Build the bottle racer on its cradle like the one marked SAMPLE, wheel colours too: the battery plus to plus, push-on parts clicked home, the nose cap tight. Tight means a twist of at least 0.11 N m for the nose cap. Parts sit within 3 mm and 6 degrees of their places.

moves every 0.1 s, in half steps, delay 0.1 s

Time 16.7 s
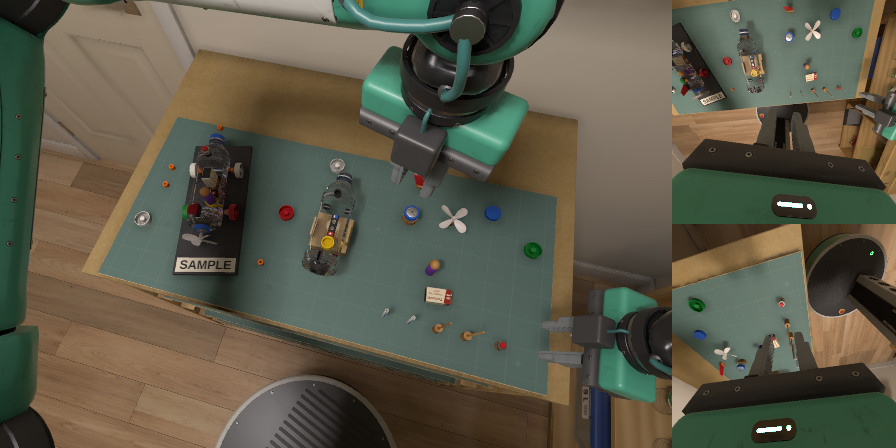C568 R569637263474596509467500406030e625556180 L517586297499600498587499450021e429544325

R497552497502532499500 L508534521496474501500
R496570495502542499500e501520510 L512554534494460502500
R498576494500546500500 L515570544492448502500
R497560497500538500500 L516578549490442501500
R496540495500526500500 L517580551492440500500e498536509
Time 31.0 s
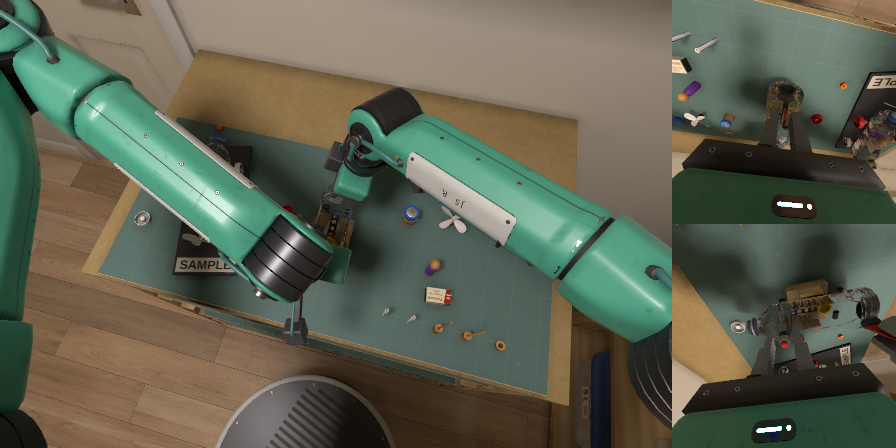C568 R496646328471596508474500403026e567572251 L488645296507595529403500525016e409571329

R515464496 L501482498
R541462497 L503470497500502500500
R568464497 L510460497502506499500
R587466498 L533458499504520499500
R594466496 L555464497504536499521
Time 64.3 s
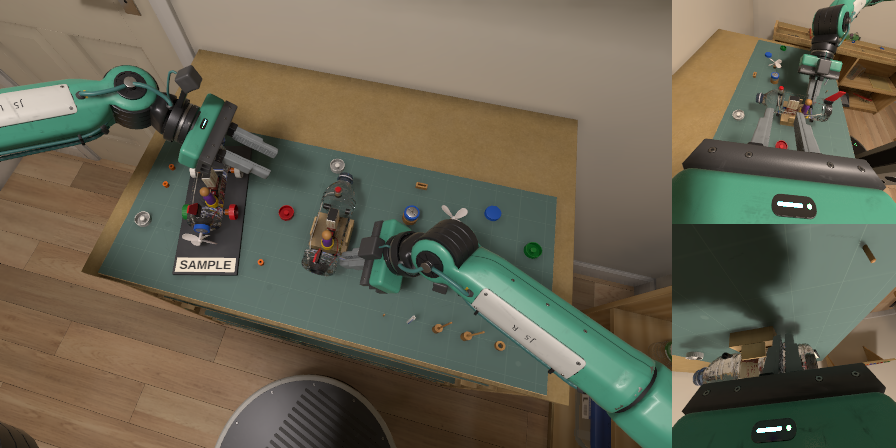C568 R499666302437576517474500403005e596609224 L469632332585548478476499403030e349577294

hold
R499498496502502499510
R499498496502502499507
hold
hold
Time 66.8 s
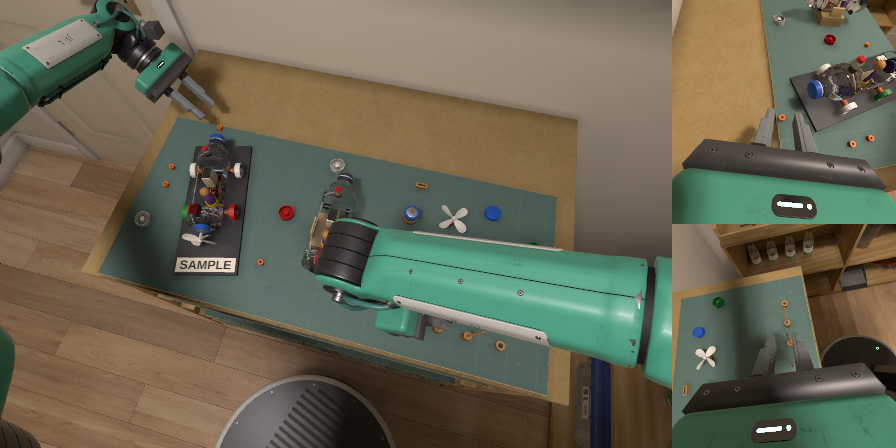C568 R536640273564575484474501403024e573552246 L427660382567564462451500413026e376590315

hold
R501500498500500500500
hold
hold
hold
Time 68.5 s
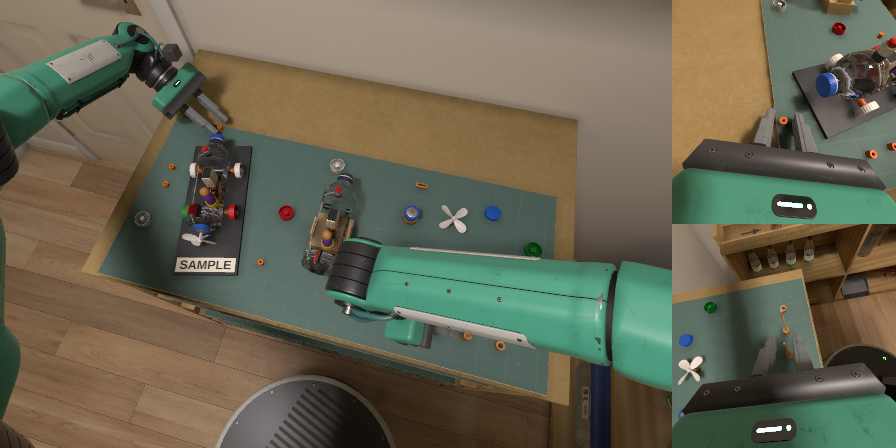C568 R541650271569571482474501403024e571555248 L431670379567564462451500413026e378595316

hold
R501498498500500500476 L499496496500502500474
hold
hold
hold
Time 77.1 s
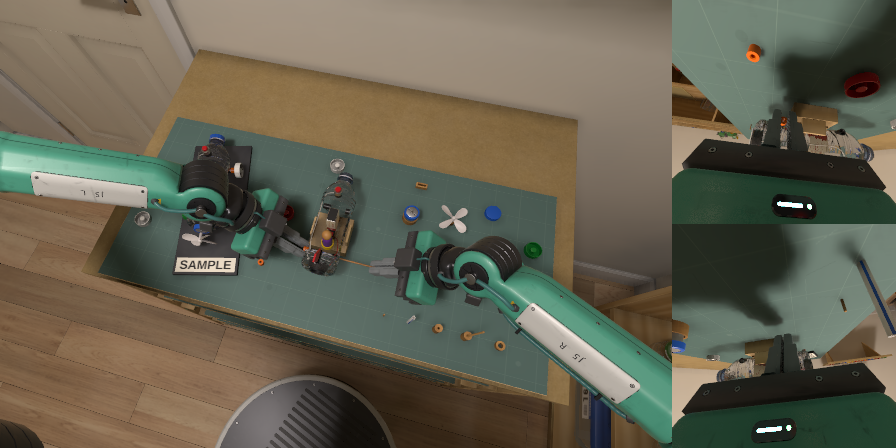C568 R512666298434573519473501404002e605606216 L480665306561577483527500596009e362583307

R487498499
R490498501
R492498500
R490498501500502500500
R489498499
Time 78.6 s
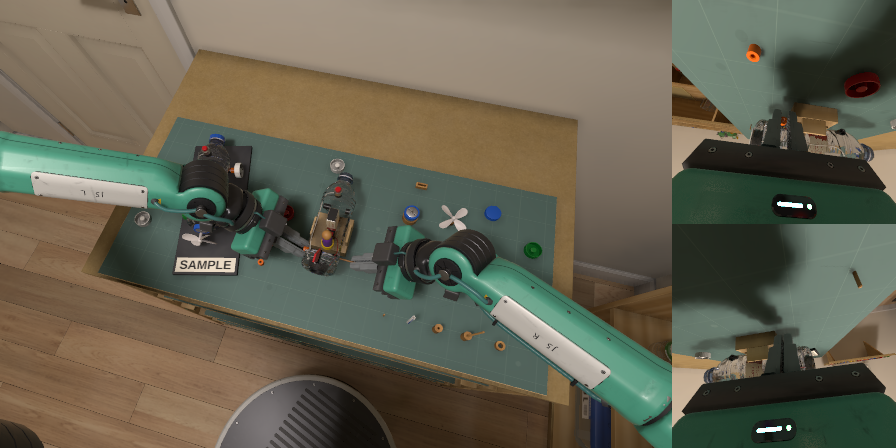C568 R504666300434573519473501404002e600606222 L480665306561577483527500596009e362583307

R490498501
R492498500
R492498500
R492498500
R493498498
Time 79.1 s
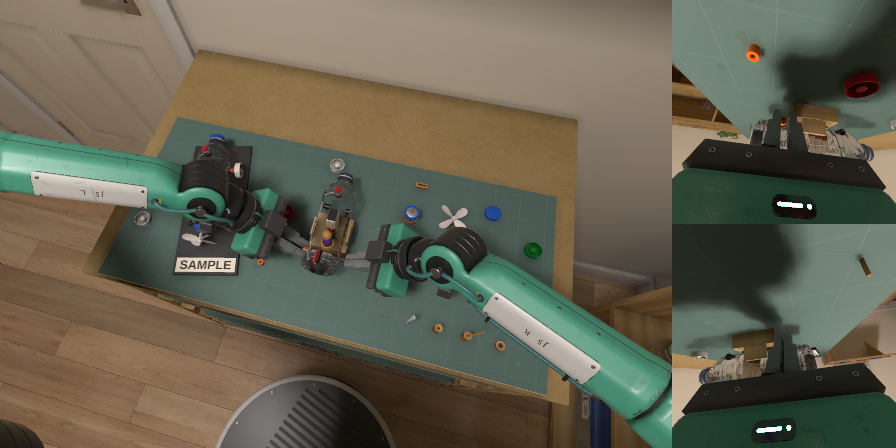C568 R501666301434573519473501404002e599606224 L480665306561577483527500596009e362583307

R495498497
hold
hold
hold
R501498498500500500510 L501498498502500499510
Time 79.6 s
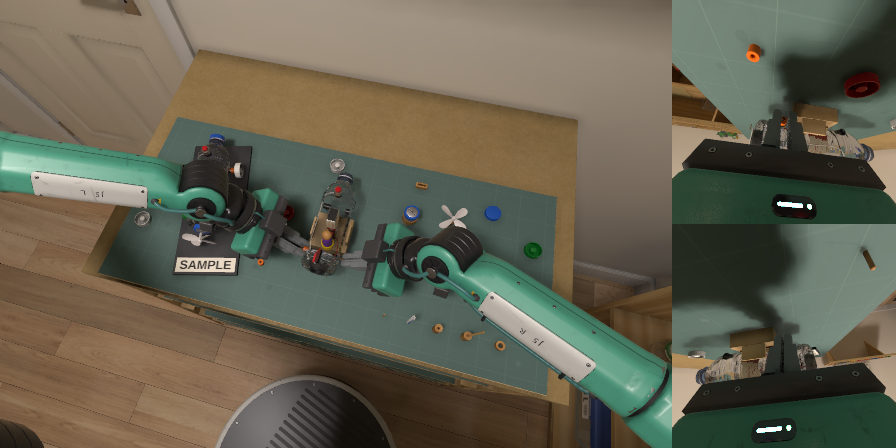C568 R500666301434573519473501404002e598606224 L480665306561577483527500596009e362583307

L501498498502500499508
hold
hold
R503496497 L495498497
R509496495 L489496499
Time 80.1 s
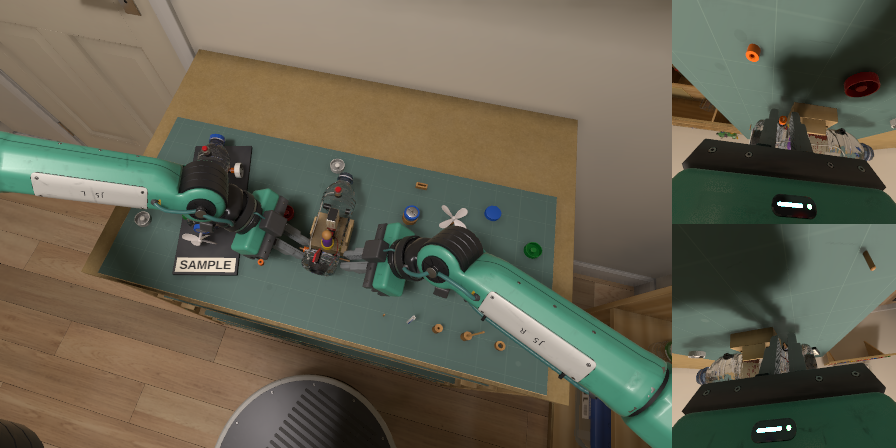C568 R500666301434573519473501404012e598606224 L480665306562577483527500596017e362583307

R518494491 L481492506501500504500
R528490482 L472488512502502508500
R534478467 L473484522506504519529
R536464450 L480480533509508533500
R536452436 L488482539514510540500
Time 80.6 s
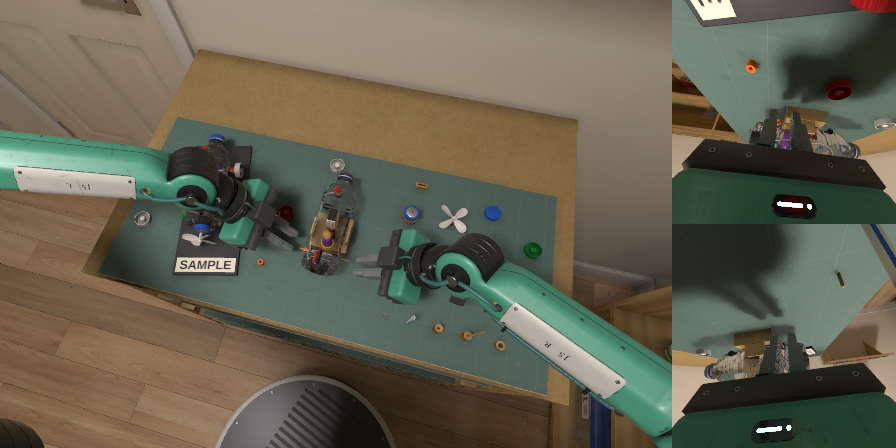C568 R506662296434573519472501404012e603604219 L474663310553583484529500596029e359581304

R535446427e549460446 L491488542514510542500
R529450433 L491494546517510545500
R521462450 L487496549520512548500e575488551
R510478470 L488496545519510544500e572486546
R504490486 L492496536514508535500
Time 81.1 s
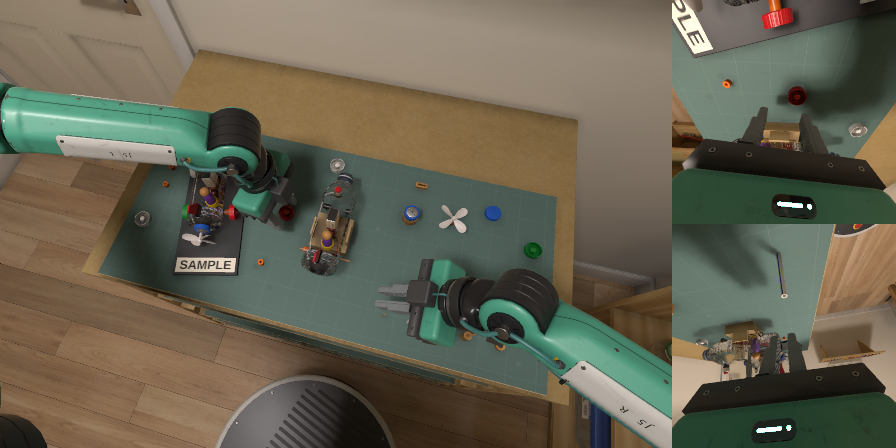C568 R514650281434573520472501404012e615595206 L471661323514599495539500592046e373579315

L495498520511504522500
L498496507
hold
hold
hold
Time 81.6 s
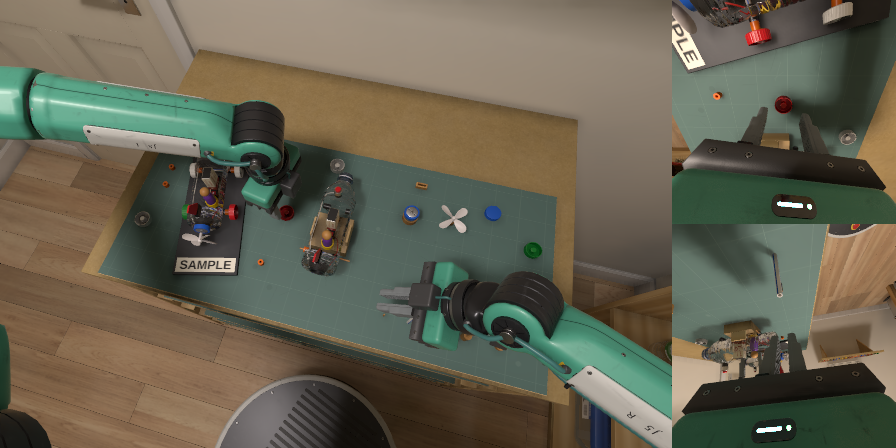C568 R514650280434573519473501404012e615595205 L470660327500600500541499591046e380578319

hold
L501500498
L501500498
L501500498500502500500
hold
L501498498500500500500
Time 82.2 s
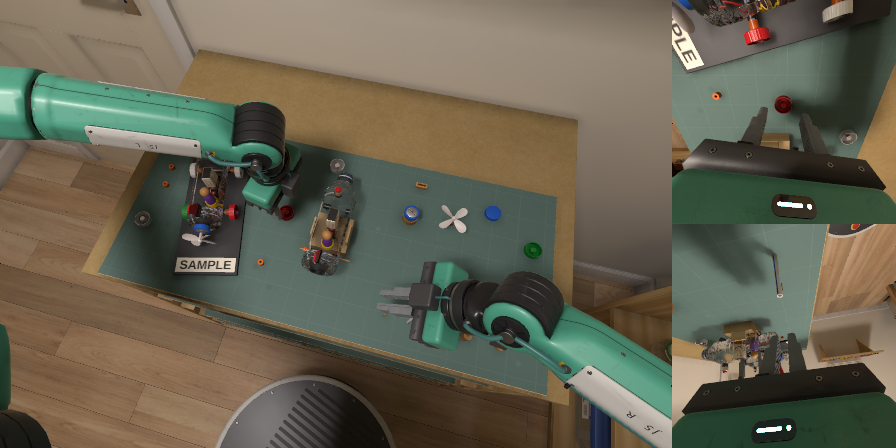C568 R514650280434573519473501404012e615595205 L470661327500600500542500591046e381578319

hold
L501500498
L499506496
L499516496
L499530498
L499538498
L499536496500498500500
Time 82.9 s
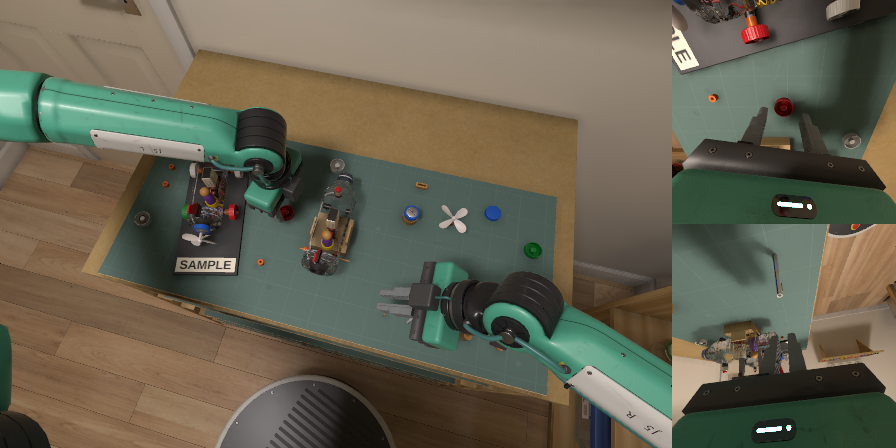C568 R514650280434573519473501404012e615595205 L470665327500600500542500591046e382579320

L501526496
L501516496
L501506498
hold
hold
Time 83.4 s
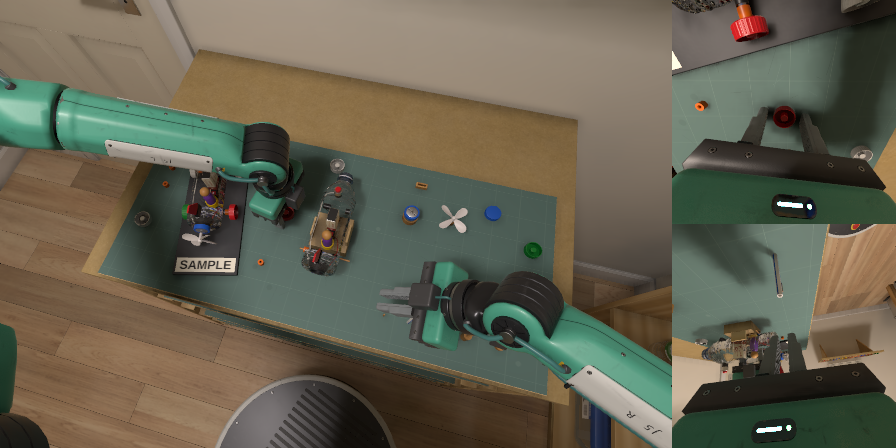C568 R514650280434573519473501404012e615595205 L470672327500600500541500591046e383582320

L499498498500500500460
L499498498500500500460
L501498498500500500462
hold
hold
hold
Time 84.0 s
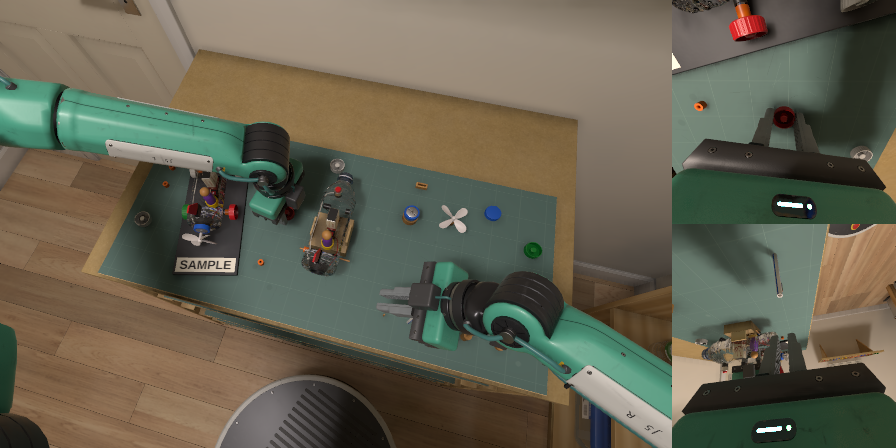C568 R514650280434573519473501404012e615595205 L470672327500600500541500591028e383582320

L501492496
L503482495
L515460494
L531440491e520478511
L544422485e532470516
L551410483e539466518
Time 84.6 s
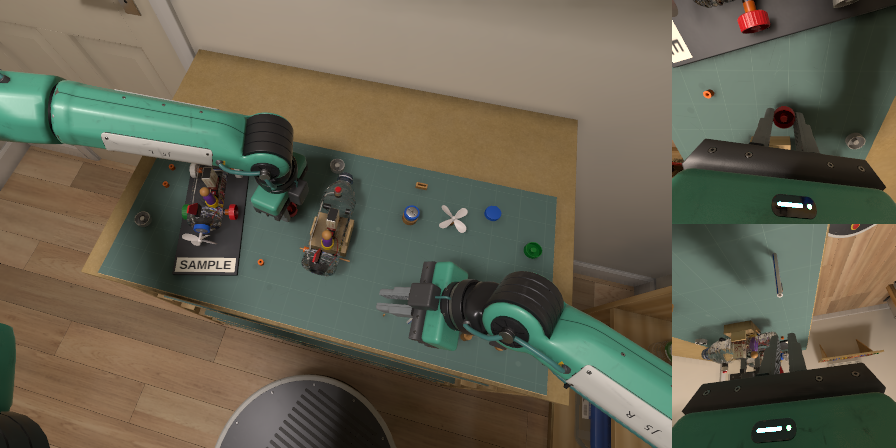C568 R514650280434573519473501404012e615595205 L472666326501600500541500591028e384579321

L556410484
L560418483
L569438478
L579460477
L581496477
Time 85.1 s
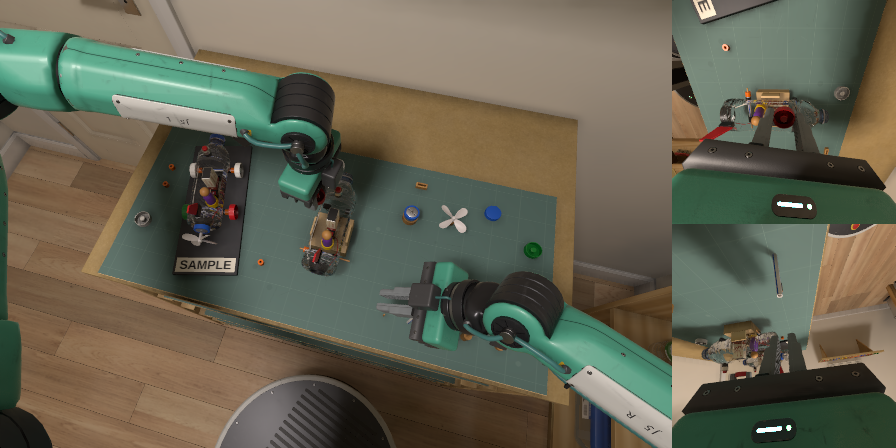C568 R514650280434573519473501404012e615595205 L489643322500600500541500591028e397572326

L576530476
L561560480e573524514
L548578486
L538590489
L530590489501502498500
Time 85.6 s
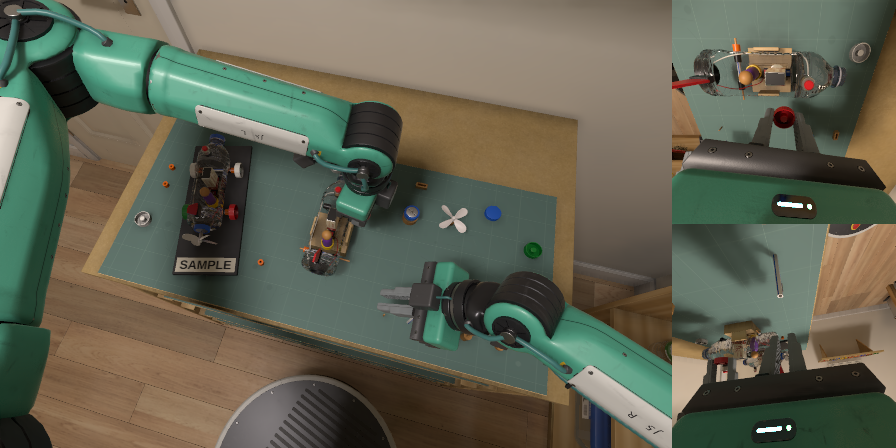C568 R515650280434573519473501404012e615594205 L508653317500600499541501591028e418576330

L521570492
L513546494499500498500
L507520496
L501504498
hold
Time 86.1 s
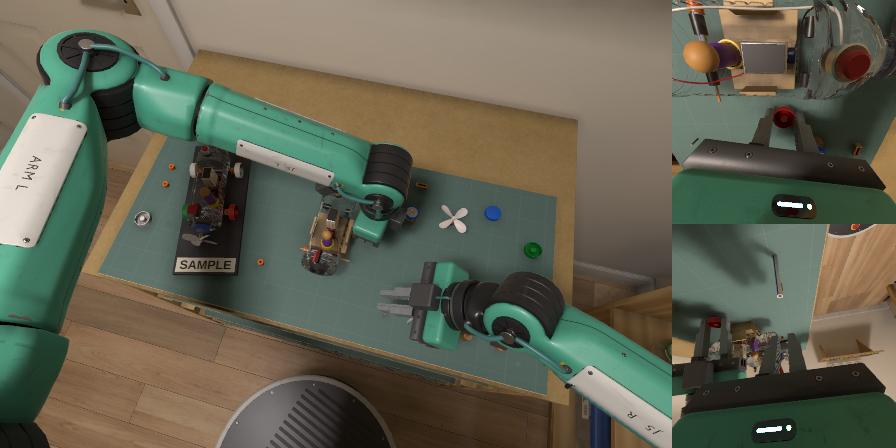C568 R514650280434573519473501404012e615595205 L513670315501600499542500591028e425585330

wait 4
L498496499
hold
hold
hold
L499500498
L499504498
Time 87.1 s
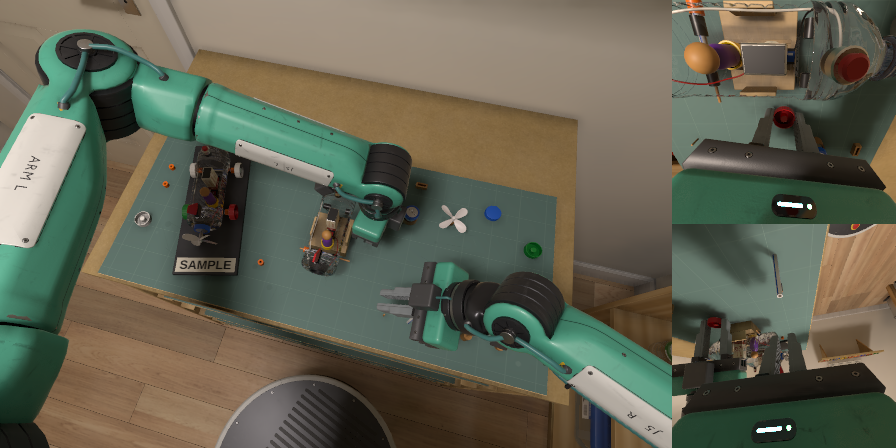C568 R514650280434573519473501404012e615595205 L513669315501600499542500591028e425585330

L499508498
L501508498
L501506498
L499504498502500499500
hold
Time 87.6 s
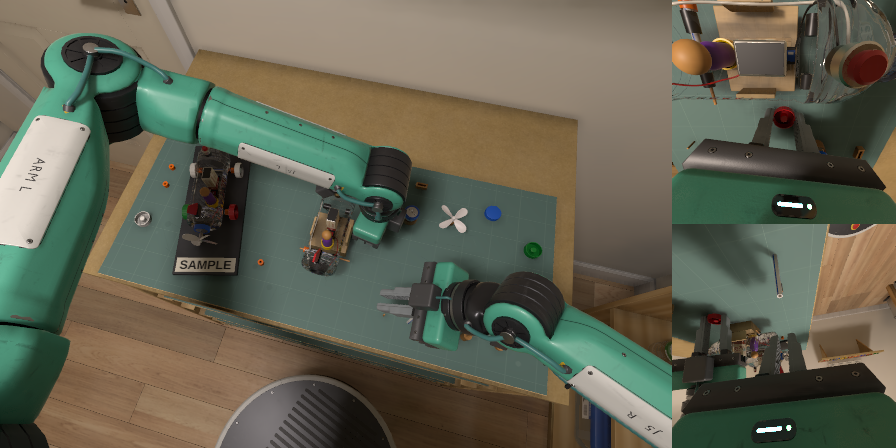C568 R514650280434573519473501404012e615595205 L513672315501600499541500591028e425586330

L499500498500500500517
hold
hold
hold
R501498496 L499496498
R510490491 L499490498
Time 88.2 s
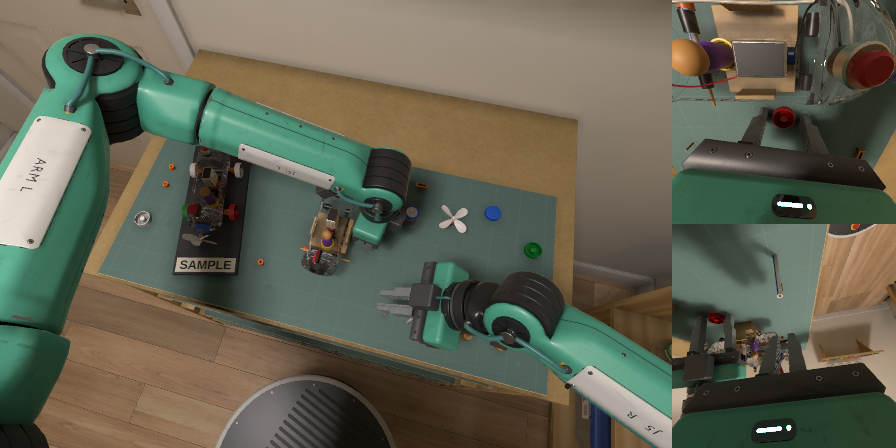C568 R514650280434573519473501404012e615595205 L513672315501600499541500591045e425586330

R522480481 L499482498
R539466470 L499470496
R553456460 L495456497500502500500
R558450456 L484438503500506500500e478466502
R556452457 L473420508500510500480e465454502
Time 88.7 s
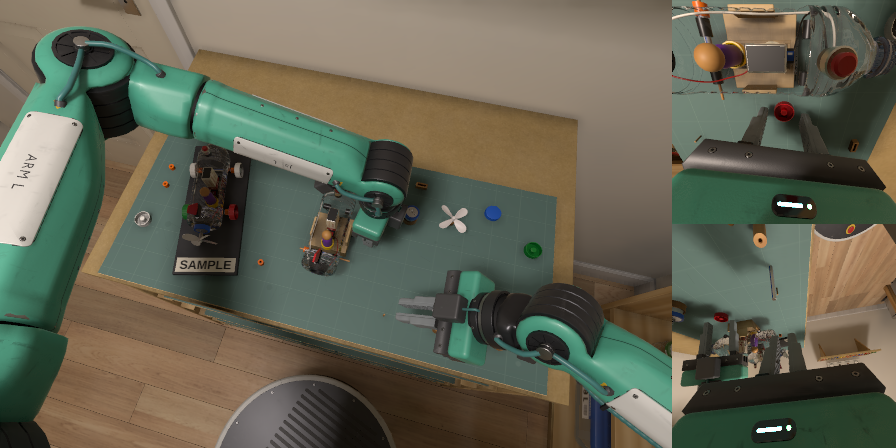C568 R523644275434573520472501404012e621591195 L513666315501600499542500591045e424584330

R542462467 L460408512500514500500e452450499
R527476478 L449406517500518500500
R512486490 L438420522500522500500
L428440525501526502500
L418466528501530502500
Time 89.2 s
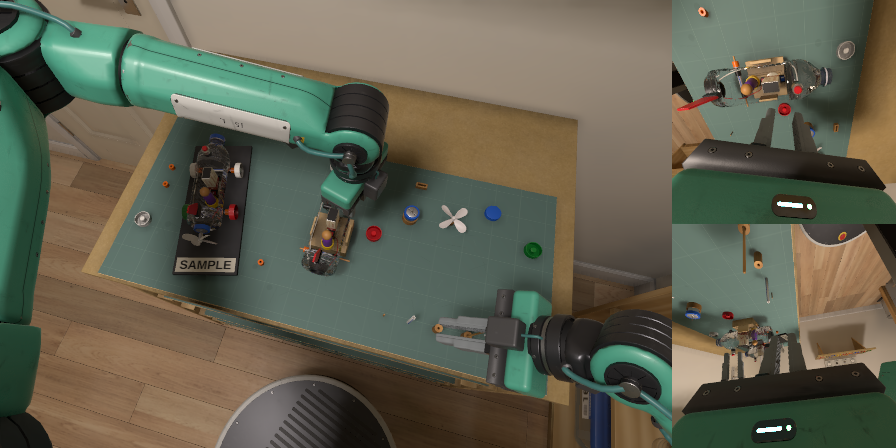C568 R533635267434573520472501404012e625587183 L501643320502600500555499583025e409571329

R499500498 L411486530500534500500
L407496531501534502500
L407500531501534502500
L408502533500534500500e420502463
L408502533500536500500e424502460
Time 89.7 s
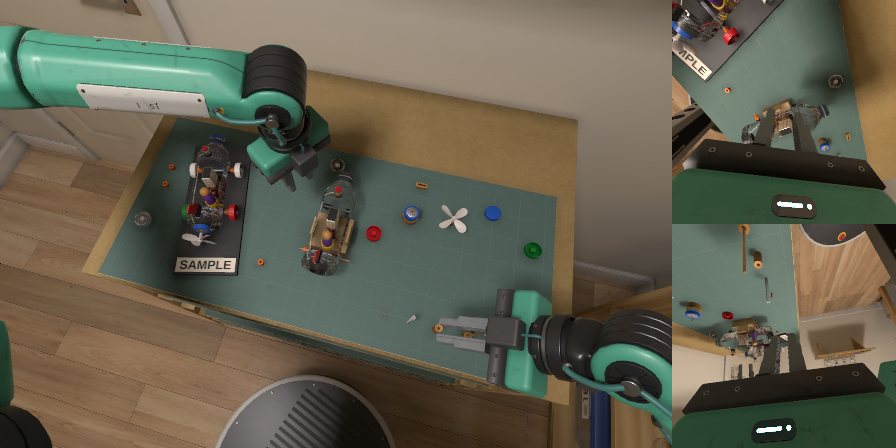C568 R533635267434573519473501404012e625587183 L477639328501600500578499562025e384571321

L407502531501536502500e430506458
L407504531501536502500e435508456
L407502531501534502500e437506454
L407502531501534502500
L409502532500536500500
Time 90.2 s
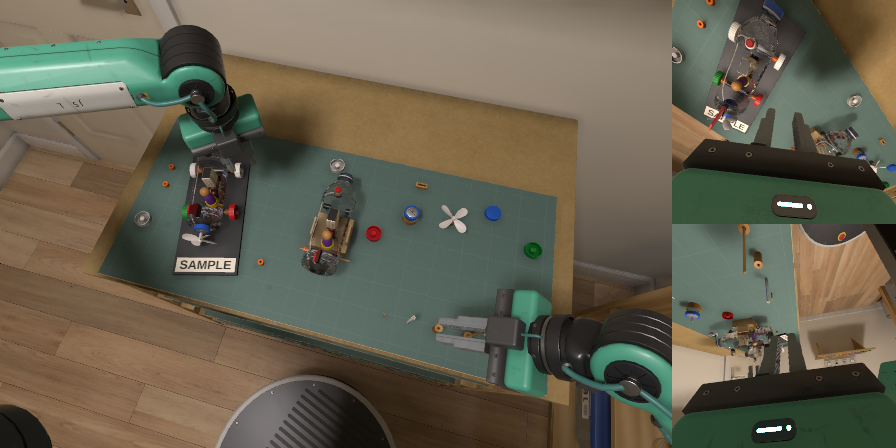C568 R533635267434573519473501404012e625587183 L452640338501600500594499533025e363572308

L408504533500536500500
L407506531502536501500
L408512529502534501500
L415526529501532502500
L422542527501530502500
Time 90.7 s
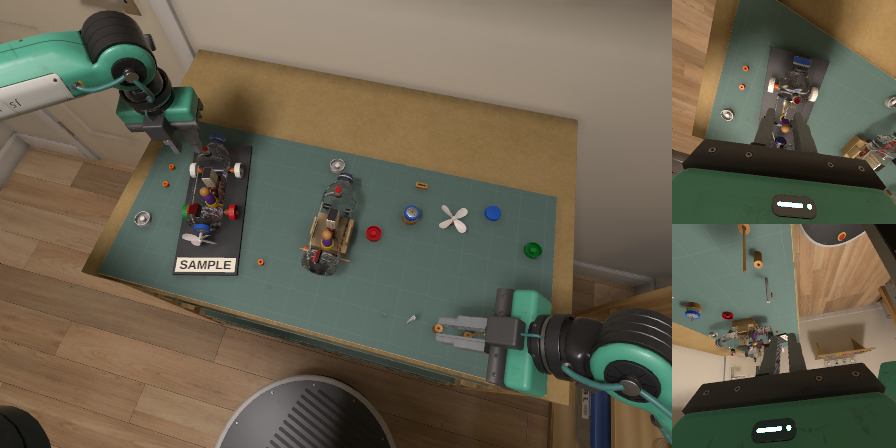C568 R533635267434573519473501404012e625587183 L429642346501600500600499504025e349575294

L430560524500528500500
L439568520500524500500
L454558515502518501500
L471540508502512501500
L486518502
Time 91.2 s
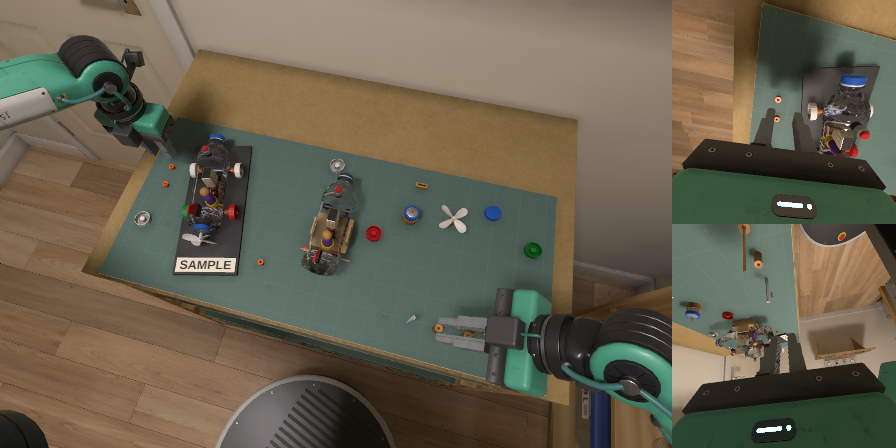C568 R533635267434573519473501404012e625587183 L408658354501600500597499477025e346576289

hold
hold
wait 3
L503496497
hold
hold
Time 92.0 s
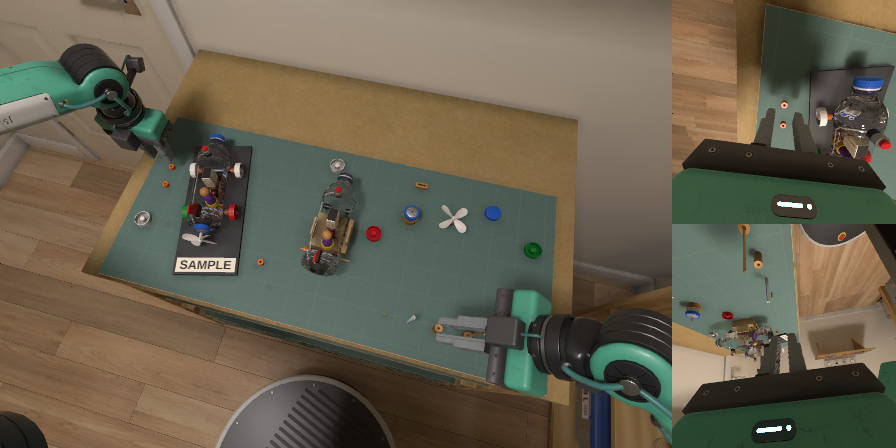C568 R533635267434573519473501404012e625587183 L407660355500600500597500475025e346576289

hold
L499508498
L499518498
L499532498
L499540496
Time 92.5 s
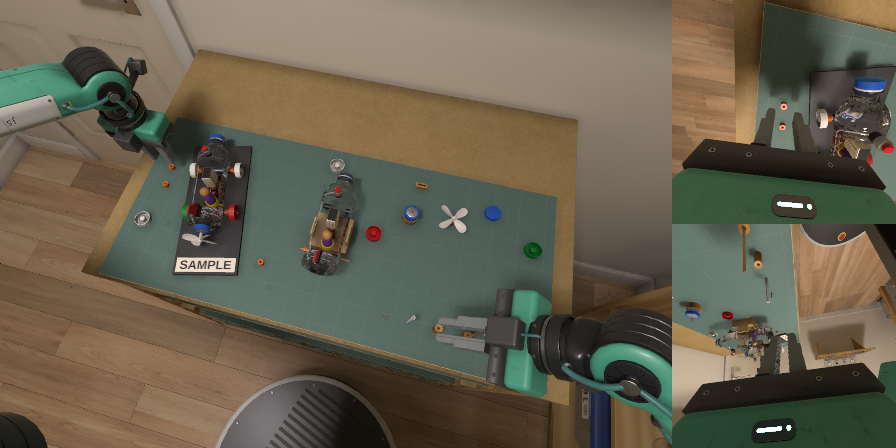C568 R533635267434573519473501404012e625587183 L407663355500600500597500475025e346576290

L501536496
L501526498499500498500
L501514498
L499506498500500500500
hold
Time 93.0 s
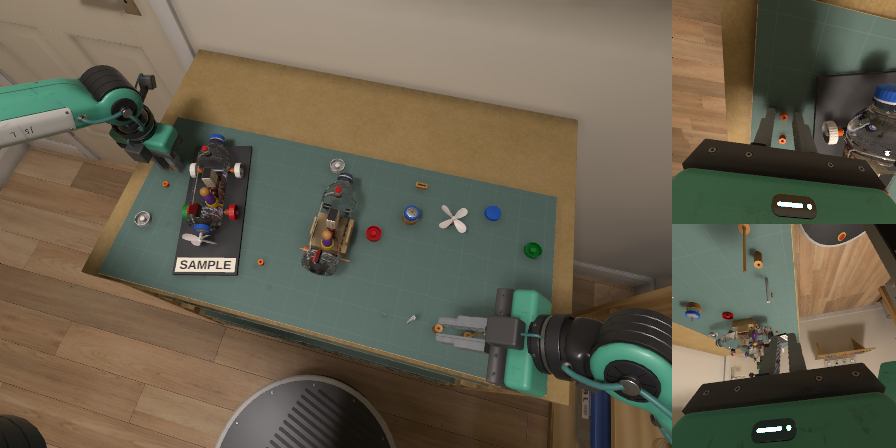C568 R533635267434573519473501404012e625587183 L407671355501600500597499475025e348577293

hold
L501498496500500500474
hold
hold
hold
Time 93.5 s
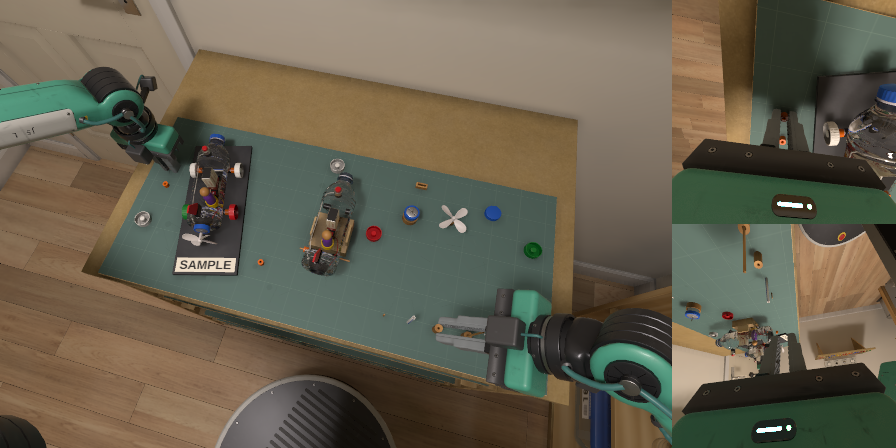C568 R533635267434573519473501404012e625587183 L407672355501600500597499475010e348577293

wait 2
L501490498
L507480496
L519458488
L534438482
L545424477
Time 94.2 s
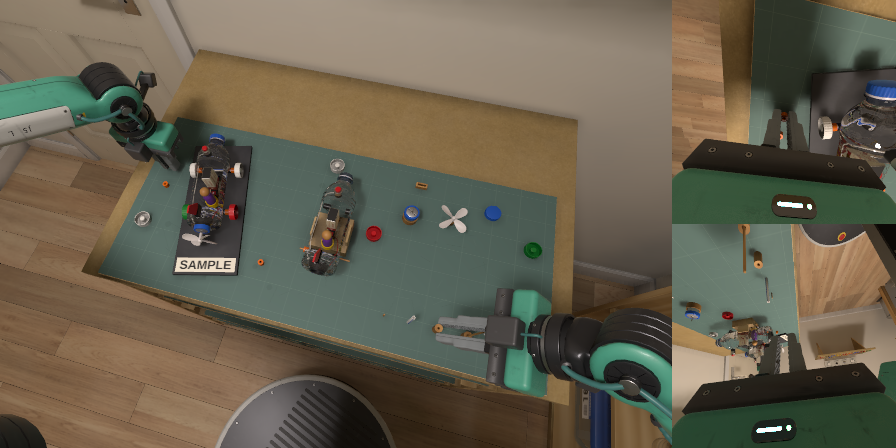C568 R533635267434573519473501404012e625587183 L409667354501600500597499475009e347576292

L554416472
L560416468
L566424468
L571446465
Re499502504 L578468461e532492539
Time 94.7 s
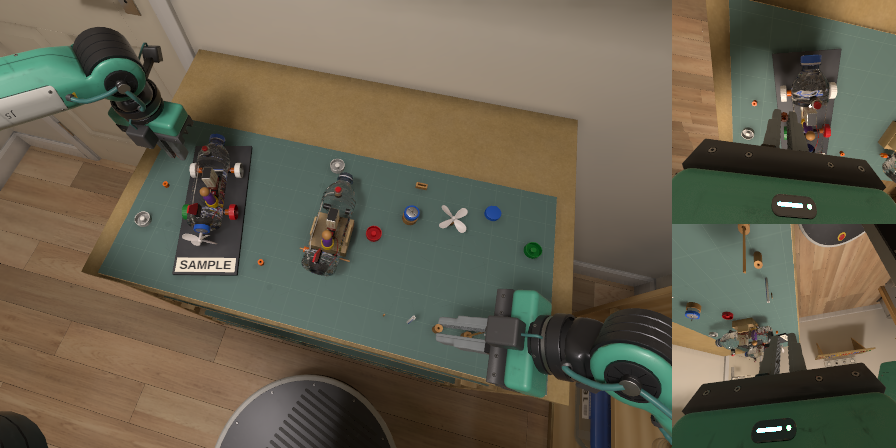C568 R533635267434573519473501404012e625587183 L423646347501600500597499475009e348575293

L585486457
L589494455
L591502453
L591502455
Re499502502 L589502455e568490555
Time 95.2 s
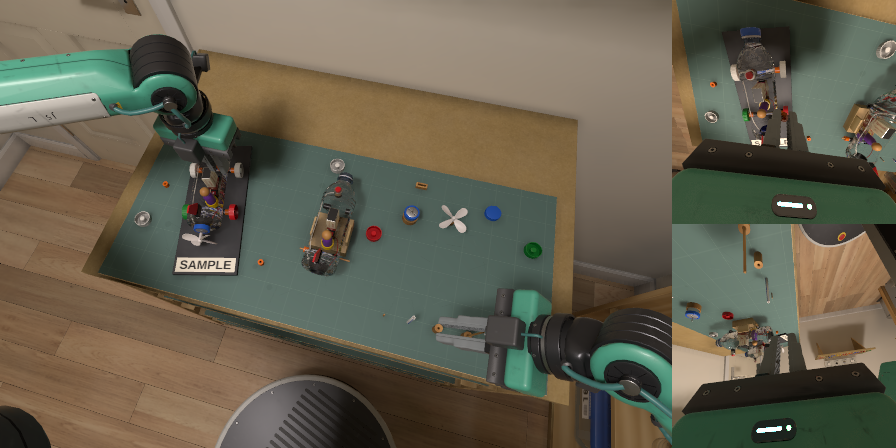C568 R533635267434573519473501404012e625587183 L444643337500600500597500475009e359574304

L589502455
L591500455
L591500453
L589500455
L589500455e593494542
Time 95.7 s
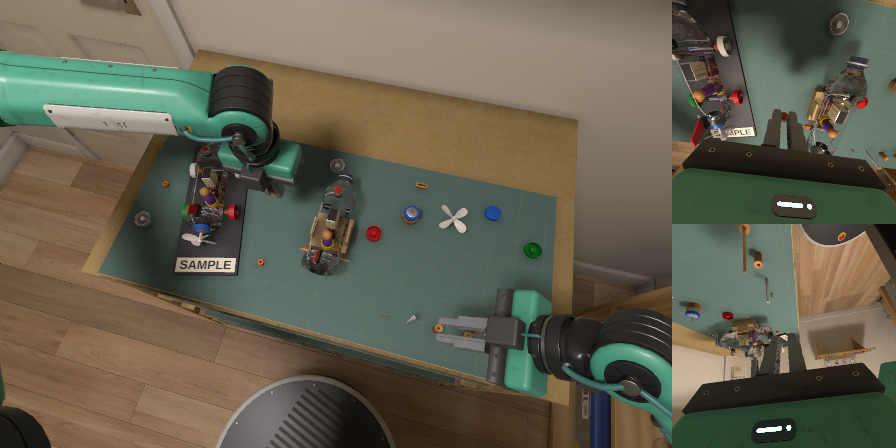C568 R533635267434573519473501404012e625587183 L469644325500600500597499475009e379572319

L589500455e600490538
L589502455
L585514457500500500500
L580528458
L573548464
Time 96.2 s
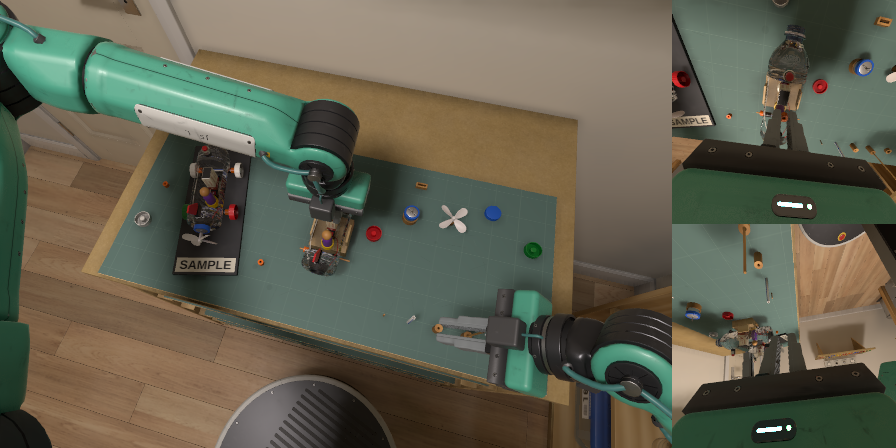C568 R533635267434573519473501404012e625587183 L496646312500600499597500475009e405572328

L565566467
L558576471
L553578474
L540562480e555536497
L527542484e539518497
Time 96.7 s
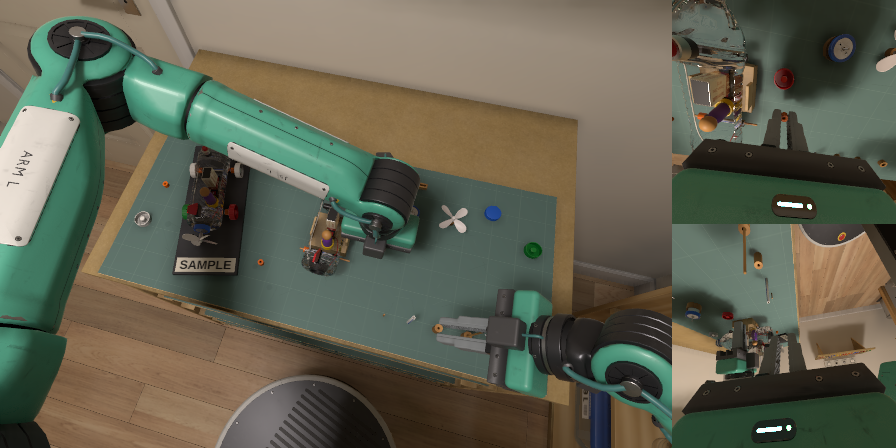C568 R533635267434573519473501404012e625587183 L512661304500600499597500475009e428583330

L510520491e522508498
L501504498e504508499
Le500502500
hold
hold
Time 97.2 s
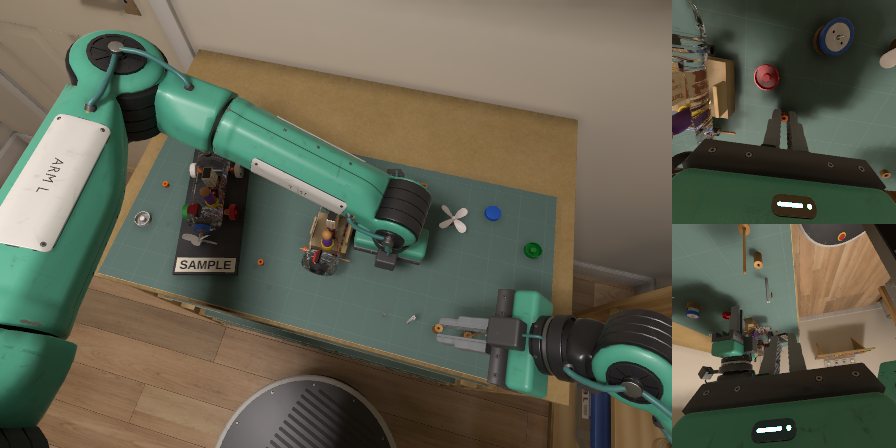C568 R533635267434573519473501404012e625587183 L518669302500600499597499475009e433585330

L499498498
hold
hold
L496500499
hold
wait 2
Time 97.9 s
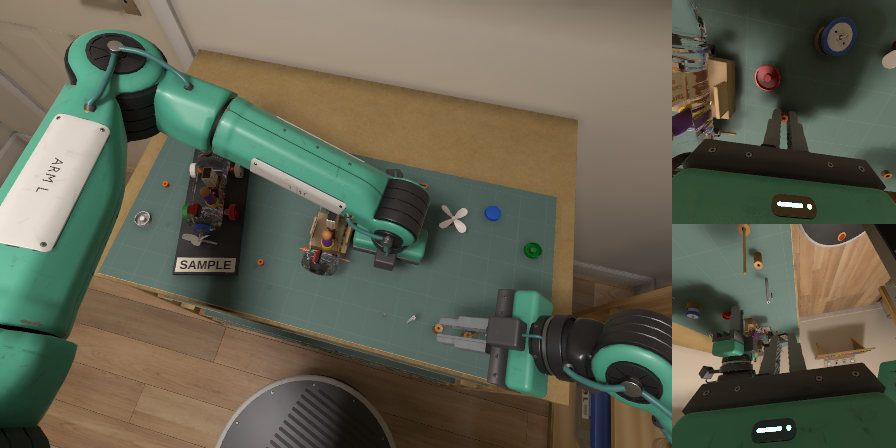C568 R533635267434573519473501404012e625587183 L517670302500600499597499475009e432585330

L499500498
L499502498
L499506498
L499508498
L498506499
L498504499
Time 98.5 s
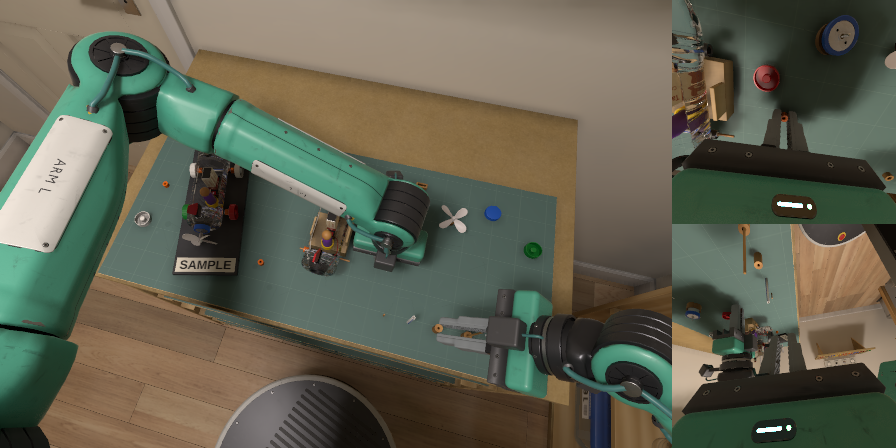C568 R533635267434573519473501404012e625587183 L517671302500600499597499475009e433586330

hold
L499500498500500500516
L499498498
hold
hold
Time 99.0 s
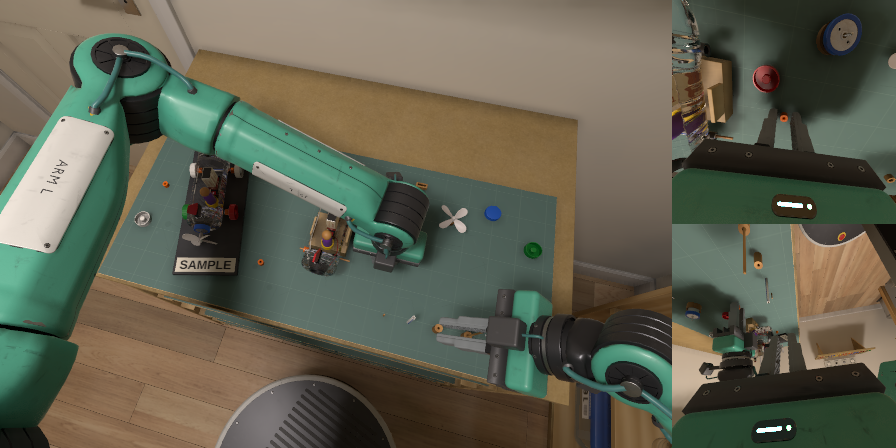C568 R533635267434573519473501404012e625587183 L517672302500600499597499475026e433586329

hold
L498490499
L498482499
L498472499
L496464501502496499500
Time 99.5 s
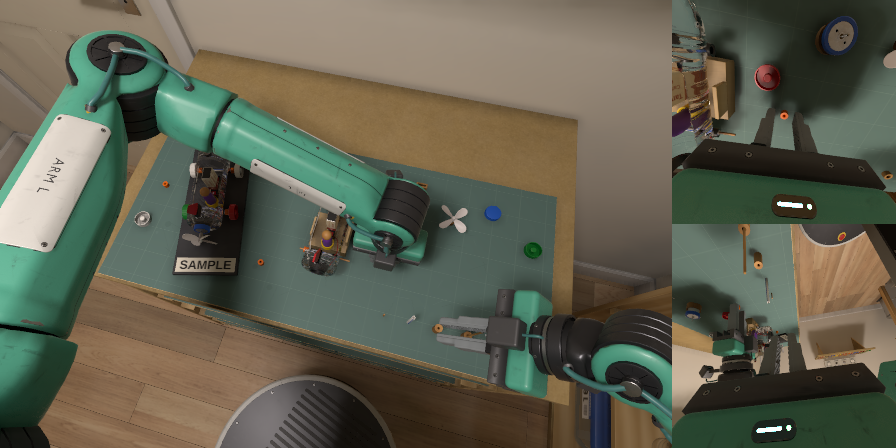C568 R533635267434573519473501404012e625587183 L517670302500600499597499475025e433585330

L491462505504482499500
L486466508508468500520
L485470513510458499500
L489474513510450499500
L495482512511446501500
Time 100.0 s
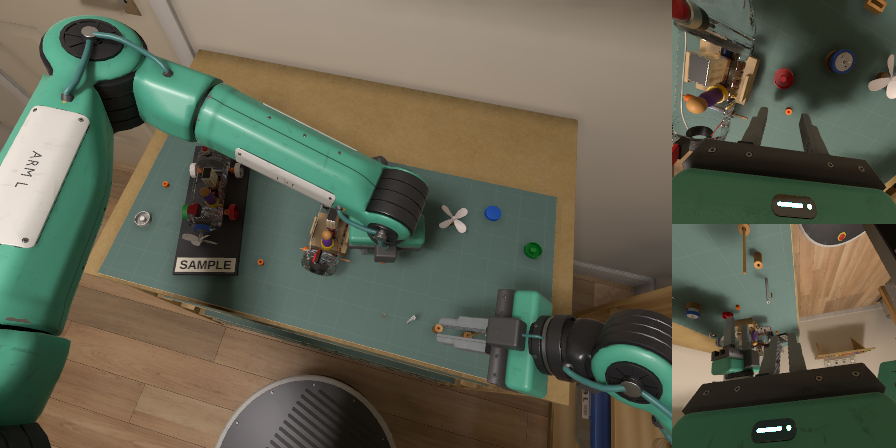C568 R533635267434573519473501404012e625587183 L514661304500600506600500501045e429581330

L501488510513446502500
L505494509513446502500
L507496508512446505500
L510496507510448505500e543498496
L514496506510448505500
